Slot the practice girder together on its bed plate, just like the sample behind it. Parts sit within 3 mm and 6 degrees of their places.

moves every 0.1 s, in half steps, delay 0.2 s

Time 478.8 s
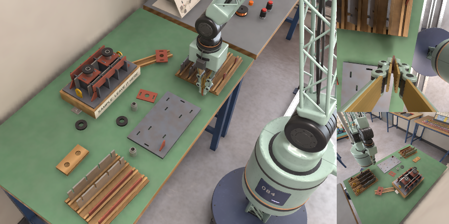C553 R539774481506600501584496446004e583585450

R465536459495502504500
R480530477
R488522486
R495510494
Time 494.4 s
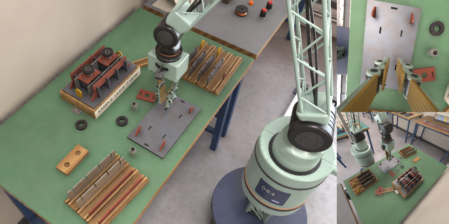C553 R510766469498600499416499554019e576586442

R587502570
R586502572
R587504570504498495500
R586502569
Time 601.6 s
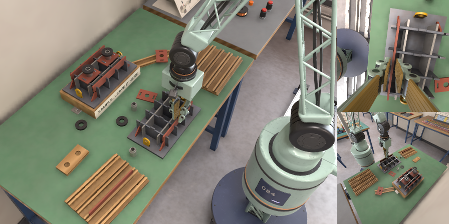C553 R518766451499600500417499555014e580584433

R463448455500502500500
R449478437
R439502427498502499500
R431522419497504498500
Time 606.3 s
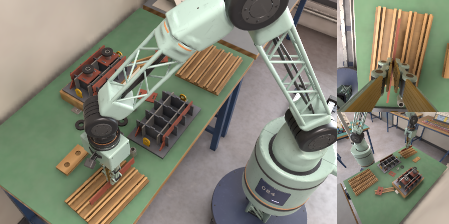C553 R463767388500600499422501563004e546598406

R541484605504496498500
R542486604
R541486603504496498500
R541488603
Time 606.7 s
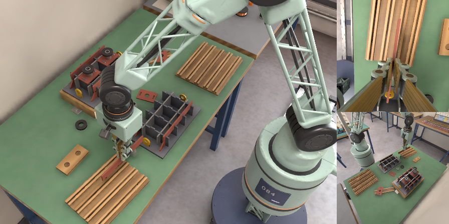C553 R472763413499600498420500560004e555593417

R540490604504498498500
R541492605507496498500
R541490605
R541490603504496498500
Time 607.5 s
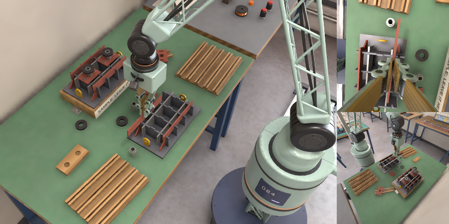C553 R488760453499600497417500556004e567588436

R518526546
R510524527
R505516516
hold
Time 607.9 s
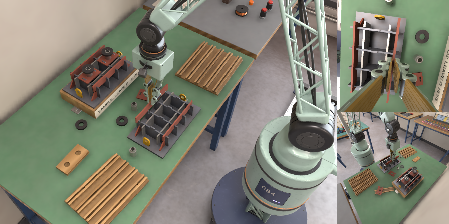C553 R493764465499600499417500556004e566589441

hold
R501498498500498500500
hold
hold
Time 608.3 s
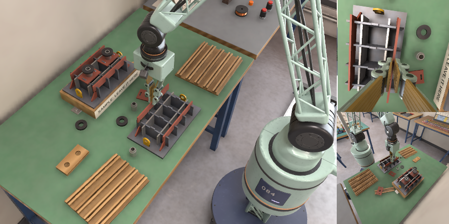C553 R494765467500600500417500555004e565590442

hold
R499504502
R499510502
R500516500
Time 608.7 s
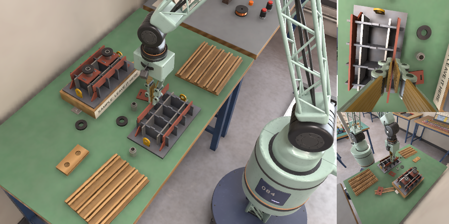C553 R494765467500600500416500555004e565590442

R501516498
R500514500
R500510500
R502510501
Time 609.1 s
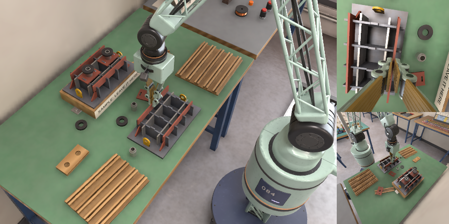C553 R494769467500600500416500555004e562591443

R500512500
R500510500
R500508500
R500506500
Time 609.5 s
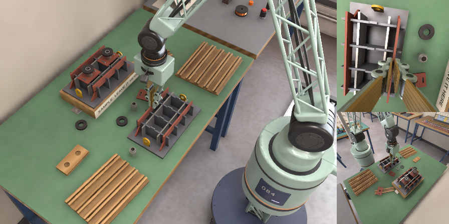C553 R494772467500600500416500555004e561592443

R500508500
hold
hold
R500498500
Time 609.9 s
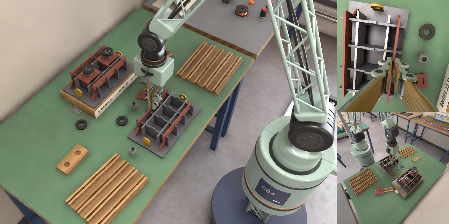C553 R494773467500600500416500555004e560593444

hold
hold
hold
R500500500500500500510
R500500500500500500508
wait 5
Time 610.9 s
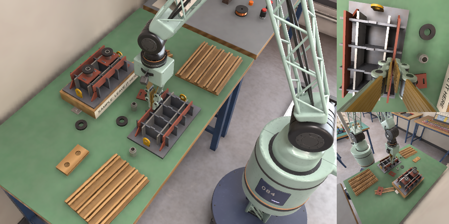C553 R494773467500600500416500555009e560593444

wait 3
R500492500
R499480502
R499456504
R500440510500498500500
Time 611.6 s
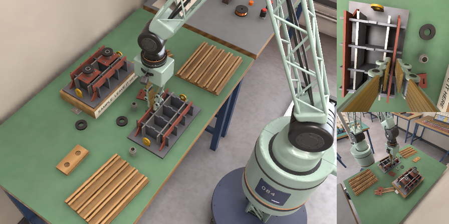C553 R494772467500600500416500555014e561592443

R504436528500494500500
R505446551500490500500
R505474574500484497500
R507500588500482497500
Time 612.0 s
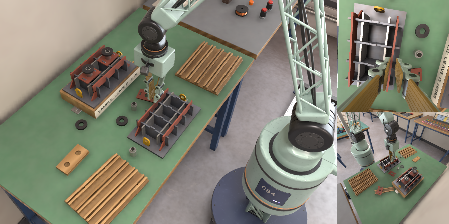C553 R494760471499600500415499552014e570588443

R506524599501480498500
R511532603503478500500
R508536606503478500500
R508536606503478500500
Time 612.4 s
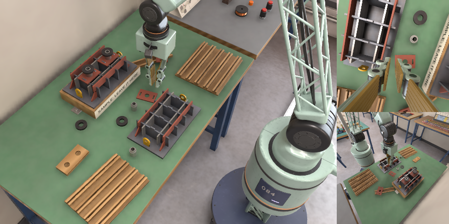C553 R496760489499600498408500540014e568591453

R508536606504478501500
R510538604506478499500
R510536604506478499500
R510536604504478501500
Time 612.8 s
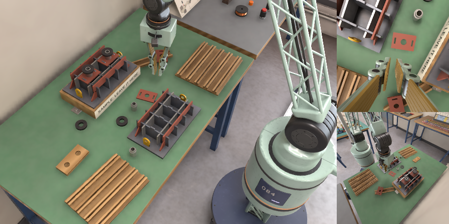C553 R498768514500600498403500523014e562597468

R510536604504478501500
R508536603506478502500
R507532595506480502500
R508528583504482501500
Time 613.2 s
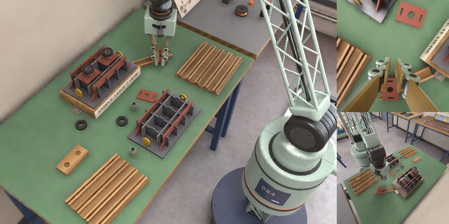C553 R499775535500600498400500507014e559605482

R504524568506486499500
R503520552506490499500
R505514534504492501500
R503510522
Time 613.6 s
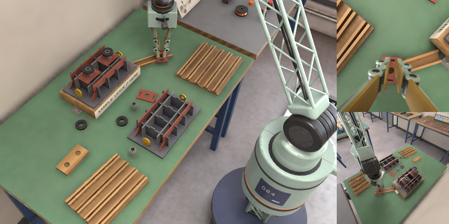C553 R500780549500600498400500497014e558611492

hold
R499502504503500500500
hold
R500500500
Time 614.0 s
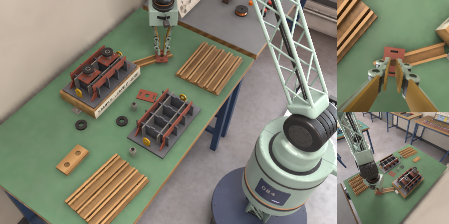C553 R501781553500600499400500494014e557612494

hold
hold
R499500502500500500540
R500500500500500500540
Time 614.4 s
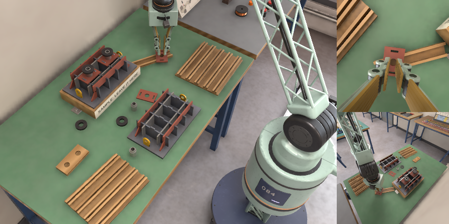C553 R501781553500600500400500494014e557612494

R500500500500500500540
R500500500500500500540
R500500500500500500532
R500500500
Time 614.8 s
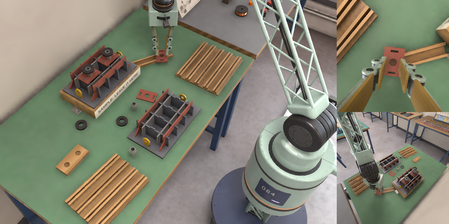C553 R501781553500600500400500494046e557612494

hold
hold
hold
hold
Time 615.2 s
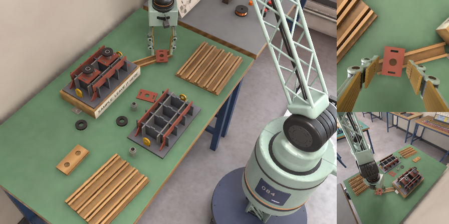C553 R501781553500600500400500494070e557612494

R500506500
R498512499
R498520499
R500522500
R500518500
R500510500
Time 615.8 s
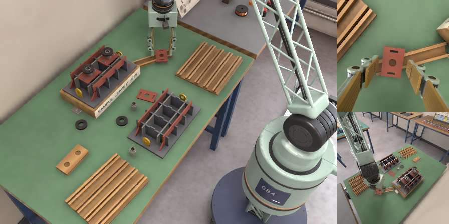C553 R501784553500600500400500494070e556613495

hold
hold
hold
R500500500500500500460
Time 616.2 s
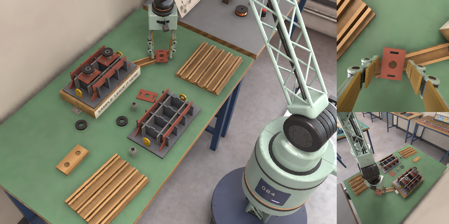C553 R501786553500600500400500494070e555614496

R500500500500500500460
R500500500500500500460
hold
R500500500500500500460
R500500500500500500490
R500500500500500500490
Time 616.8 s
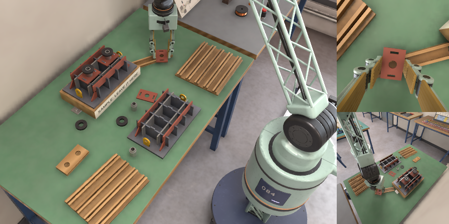C553 R501786553500600500400500494054e555614496

R500500500500500500490
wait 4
R500490500
R500476500
R502456491500502500500
R504442475500504500500
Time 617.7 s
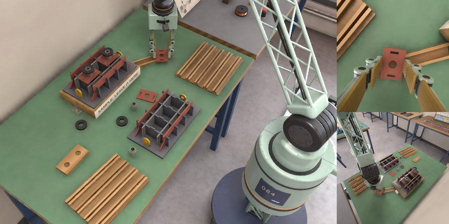C553 R501784553500600500400500494054e556613495

R508444449500510500500
R512456424500516500500
R515472406498522499500
R516478398497524498500
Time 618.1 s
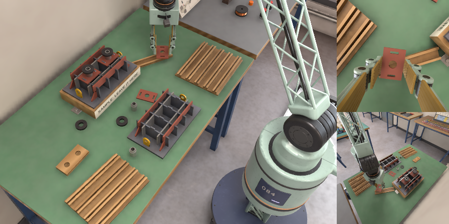C553 R502773543499600501400499501054e562604484

R517480393497524498500
R517480393496524499500
R517480393496524499500
R517480393494522498500
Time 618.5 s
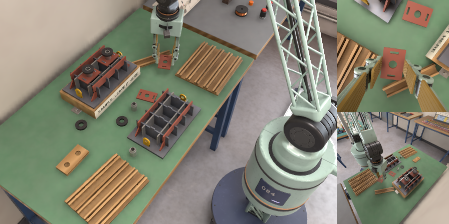C553 R506768518499600502402498521054e567596470

R518480392494522498500
R518480392494524498500
R517482393494524498500
R516484398494524498500
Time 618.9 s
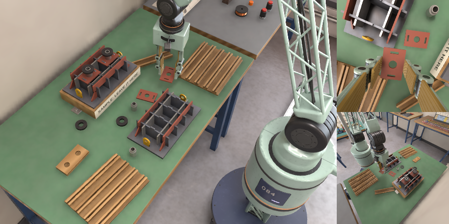C553 R510764496499600502408499538054e573589456

R516492405496522499500
R513502415494518501500
R509516434494514501500
R507524453494510498500
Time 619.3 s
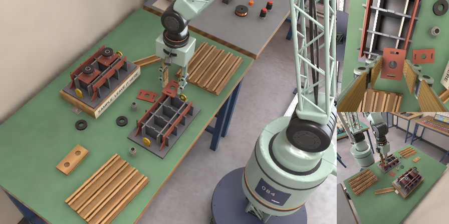C553 R513764477499600502414498551054e578585444

R503522472494506498500
R502516484496504499500
hold
R500502497
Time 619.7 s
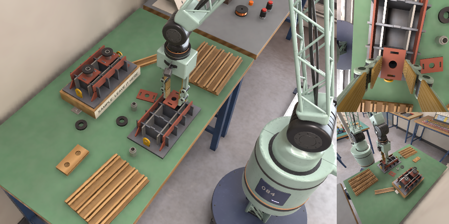C553 R514767471500600500416500555054e575586443

hold
hold
R500506500
R498512499
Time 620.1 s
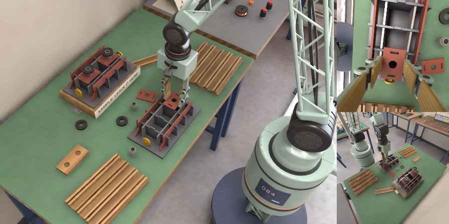C553 R514768471500600499417500555054e575586444

R498514499
R500510500
R502506501
R502502504
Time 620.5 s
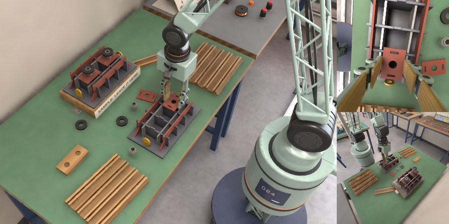C553 R514770471500600499416500555054e573587444

hold
R502504504
R502506501
R500506500
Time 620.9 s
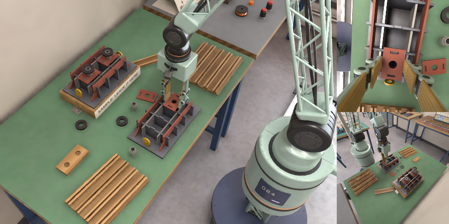C553 R514771471500600499417500555054e573587445

R498506499
R498506499
R500504500
hold
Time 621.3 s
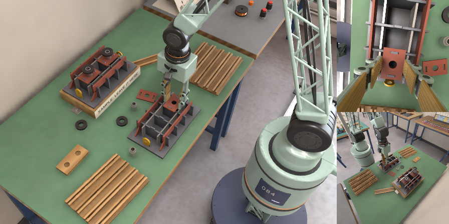C553 R514772471500600499417500555054e572588445

hold
R500500500
hold
hold
hold
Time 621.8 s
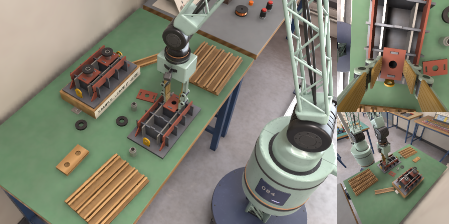C553 R514772471500600499417500555054e572588445

R500500500500500500516
hold
hold
hold
hold
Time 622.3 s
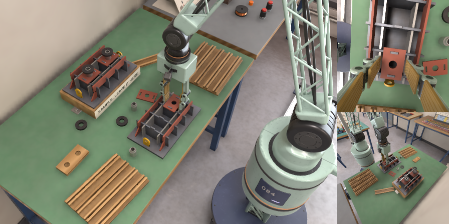C553 R514772471500600499417500555070e572588445

hold
R500492500
R500480500
R495458504500506500500
R487444510500516500500
R477448520500532500500
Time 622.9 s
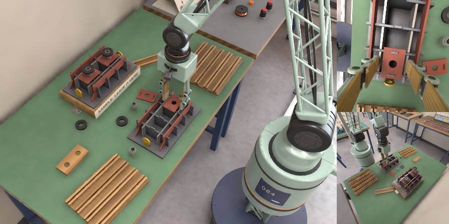C553 R514769471500600499417500555070e575586444

R466466529500546500500
R455492537501558498500
R449512542500566497500
R445522544500570500500
